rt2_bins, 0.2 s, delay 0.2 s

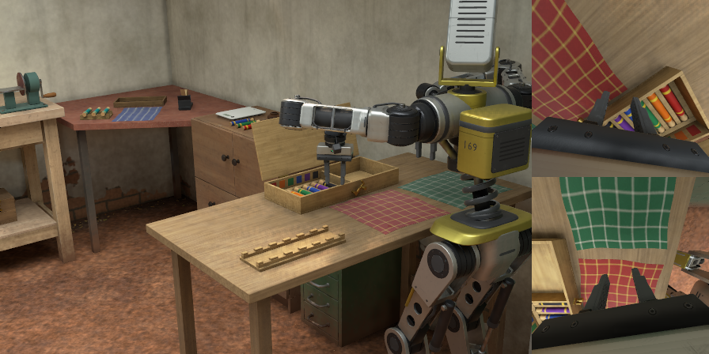R 347 -148 156, 0 0 -100, -94 -33 0, 40. L 441 154 102, 0 0 -100, 71 71 0, 38. Base. Camera -1274 1376 833, 83 -46 -32, -50 -87 -4

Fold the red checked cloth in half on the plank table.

0 127 137 112 128 128 108 162 98 122 127 128 127 77 159 128 128 128
